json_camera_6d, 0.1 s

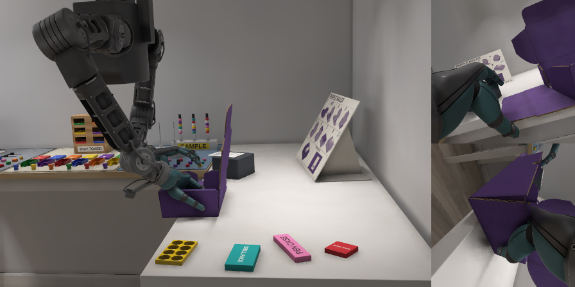R -40 172 1327, 77 63 -9, 17 -6 98, 4, tips 13 38 123, 21 56 123, 5 56 124, -12 56 121. L -102 97 1690, 65 74 -17, -74 67 7, 89, tips 15 5 124, 21 -99 125, 4 -98 126, -13 -99 122. Base. Camera 422, -5 -98 -17
{"right": {"position": [-0.040, 0.172, 1.327], "rotation": [-0.616, 0.771, 0.159, 0.173, -0.064, 0.983], "gripper": 0.004, "thumb": [0.013, 0.038, 0.123], "index": [0.021, 0.056, 0.123], "middle": [0.005, 0.056, 0.124], "ring": [-0.012, 0.056, 0.121]}, "left": {"position": [-0.102, 0.097, 1.690], "rotation": [-0.165, -0.085, -0.983, -0.741, 0.669, 0.066], "gripper": 0.089, "thumb": [0.015, 0.005, 0.124], "index": [0.021, -0.099, 0.125], "middle": [0.004, -0.098, 0.126], "ring": [-0.013, -0.099, 0.122]}, "base": [0.000, 0.000, 0.000]}

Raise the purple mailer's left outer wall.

{"right": {"position": [-0.040, 0.184, 1.330], "rotation": [-0.615, 0.772, 0.159, 0.175, -0.062, 0.983], "gripper": 0.000, "thumb": [0.020, 0.067, 0.109], "index": [0.020, 0.042, 0.118], "middle": [0.005, 0.050, 0.121], "ring": [-0.012, 0.053, 0.120]}, "left": {"position": [-0.104, 0.101, 1.702], "rotation": [-0.094, -0.140, -0.986, -0.734, 0.678, -0.026], "gripper": 0.089, "thumb": [0.015, 0.006, 0.124], "index": [0.021, -0.099, 0.125], "middle": [0.004, -0.098, 0.125], "ring": [-0.013, -0.099, 0.122]}, "base": [0.000, 0.000, 0.000]}
